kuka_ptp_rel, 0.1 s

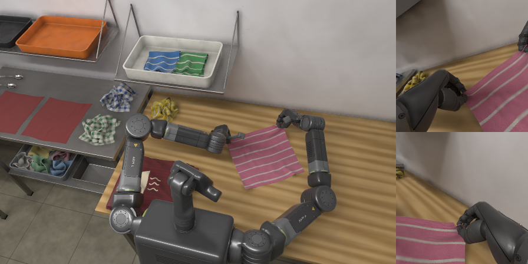R joints 85 37 -48 61 86 -62 1, 725 -227 74, 1 45 -90, 94 29 16, 0, tips 16 44 122, 21 55 125, 4 55 125, -12 52 122, -28 54 109. L joints 129 12 -115 101 61 -71 123, 592 -18 74, 22 -19 -96, -93 -35 -15, 0, tips 16 -42 123, 21 -57 125, 3 -50 125, -12 -49 121, -28 -52 109. Torso joints 137. Base. Camera -298 -257 1293, 58 25 -78, 27 -96 -10

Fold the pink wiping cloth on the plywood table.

R: PTP_REL {A1 -0.44, A2 1.50, A3 0.53, A4 2.02, A5 0.50, A6 -0.58, A7 0.40}
L: PTP_REL {A1 0.64, A2 -0.67, A3 0.69, A4 0.94, A5 0.46, A6 -1.33, A7 0.99}
L: GRIP(0.2)
